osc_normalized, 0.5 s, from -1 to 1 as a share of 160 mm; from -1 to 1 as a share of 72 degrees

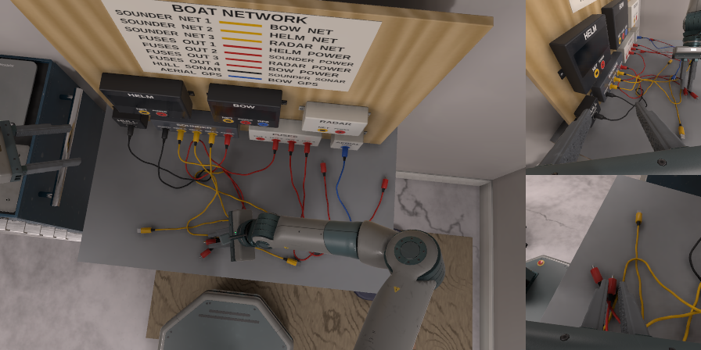R 456 32 33, -10 58 -81, 98 18 1, 18. L 631 379 266, 36 -72 -59, -89 -45 0, 77. Base. Camera 394 -110 1271, 21 2 -98, 11 -99 0

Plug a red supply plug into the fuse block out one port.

[-0.002, -0.002, -0.037, 0.000, 0.000, 0.000, 0.72, 0.000, 0.000, 0.000, 0.000, 0.000, 0.000, -0.21, 0.000, 0.000, 0.000]
